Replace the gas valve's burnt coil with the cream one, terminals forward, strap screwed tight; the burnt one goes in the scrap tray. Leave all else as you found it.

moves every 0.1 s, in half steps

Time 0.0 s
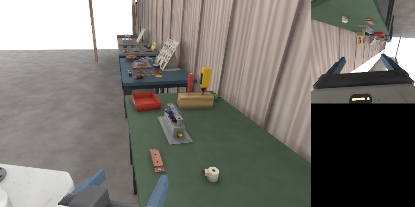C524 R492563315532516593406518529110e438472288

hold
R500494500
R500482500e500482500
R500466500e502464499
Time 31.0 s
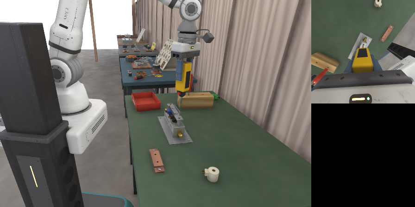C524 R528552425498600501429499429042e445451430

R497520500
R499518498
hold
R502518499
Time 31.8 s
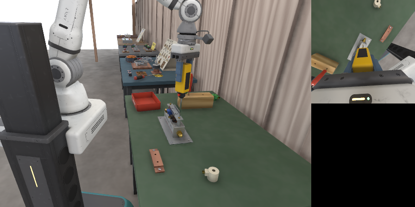C524 R528552425499600500429499429042e446451430

R500518503
R500516500
hold
R504516502
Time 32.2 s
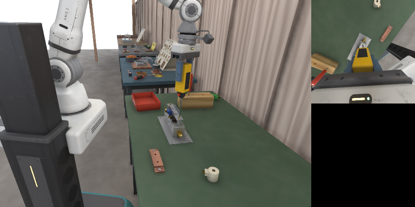C524 R528552425498600500429498429042e446451430

hold
hold
hold
hold
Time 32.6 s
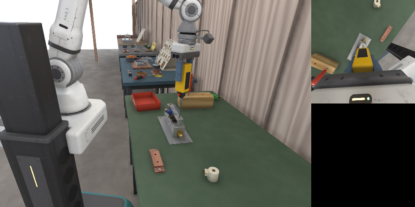C524 R528552424498600500429499429042e446451430

hold
hold
R504516499
R504514502
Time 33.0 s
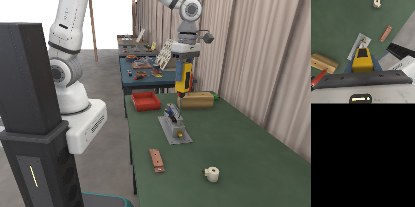C524 R528552424498600500429498429042e446451430

hold
hold
R502514499
hold
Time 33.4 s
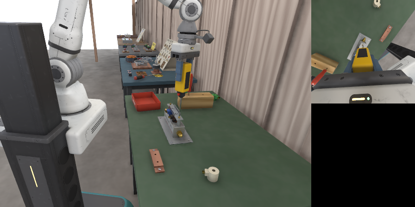C524 R528552424498600499429498429042e445451430

R501512504
hold
hold
hold
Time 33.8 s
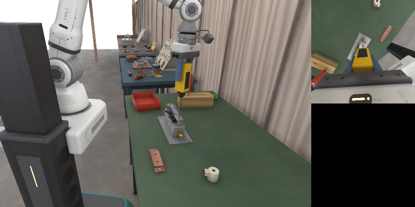C524 R528552424498600500429498429042e445451430

hold
hold
hold
hold
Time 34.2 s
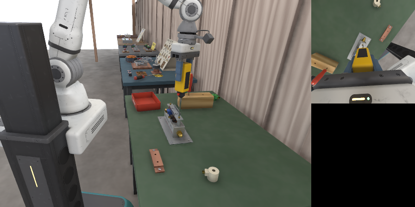C524 R528552424498600500429498430042e445451430

R502506503
R500498503
R505482506500502500500
R514466522500506500500
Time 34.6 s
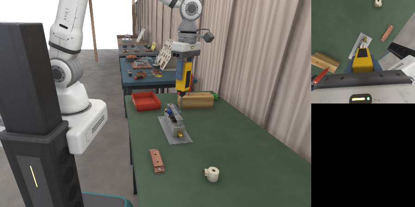C524 R528550426498600501429499430042e445451430

R529468556499512498500
R545484586500518500500
R557496602500522500500
R557496605502524499500
